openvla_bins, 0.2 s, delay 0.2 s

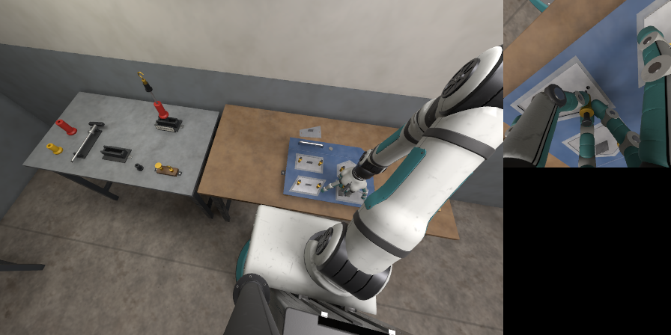R 414 91 898, 0 44 90, 18 -88 43, 7, tips 0 -10 144, 89 -29 146, 6 9 146, -8 11 147, -88 -28 146. Base. Camera 922, 0 -44 -90

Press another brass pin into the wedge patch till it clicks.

128 127 128 128 128 128 10 128 128 128 128 128 128 128 128 128 128 128 128 128 128 128 128 128 128
